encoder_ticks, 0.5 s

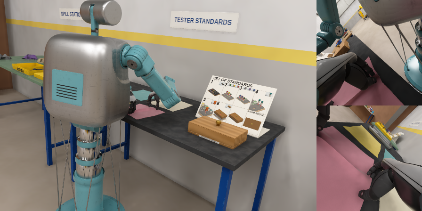R joints 38 29 -33 87 64 -72 -41, 502 -159 18, 0 0 -100, 39 92 0, 53, tips 15 13 124, 21 81 125, 4 81 125. L joints 46 10 -68 95 68 -73 -45, 311 -81 16, -1 -2 -100, 41 91 -2, 0, tips 17 -35 123, 22 -49 124, 4 -45 125. Torso joints 349. Base. Camera -1022 -796 548, 89 35 -30, 39 -92 8
2481,2378,1669,3036,2779,1229,1580,53,15,13,124,21,81,125,4,81,125,2570,2161,1276,3133,2821,1213,1534,0,17,-35,123,22,-49,124,4,-45,125,349,0,0,2048

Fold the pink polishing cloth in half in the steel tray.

2485,2373,1665,3035,2778,1226,1581,52,15,14,124,21,81,125,4,81,125,2570,2161,1276,3132,2822,1214,1533,1,18,-56,115,19,-39,118,5,-39,121,349,0,0,2048
